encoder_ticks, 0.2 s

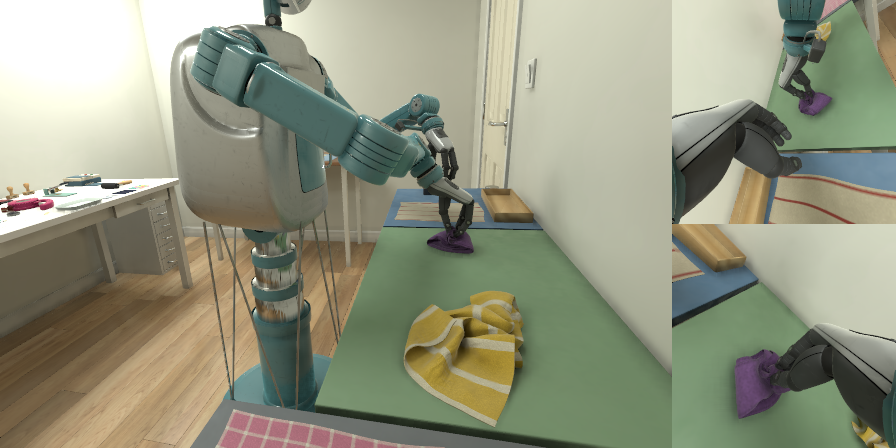R joints 66 9 -92 92 23 -84 90, 475 22 825, -1 0 -100, 100 -4 -1, 0, tips 15 37 126, 20 51 126, 5 49 126. L joints 30 46 -23 117 66 -76 -17, 443 211 922, 0 0 -100, -57 82 -1, 31, tips 15 -24 124, 21 -70 125, 4 -70 125. Torso joints 317. Base. Camera 413 -872 1132, -24 92 -30, 97 24 -6
2798,2156,1006,3097,2305,1093,3076,0,15,37,126,20,51,126,5,49,126,2388,2572,1785,3378,2801,1178,1860,31,15,-24,124,21,-70,125,4,-70,125,317,0,0,2048

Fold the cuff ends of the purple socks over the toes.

2799,2155,1006,3097,2305,1093,3075,0,15,34,124,21,61,126,4,62,126,2388,2572,1785,3378,2801,1178,1859,31,15,-24,124,21,-70,125,4,-70,126,317,0,0,2048
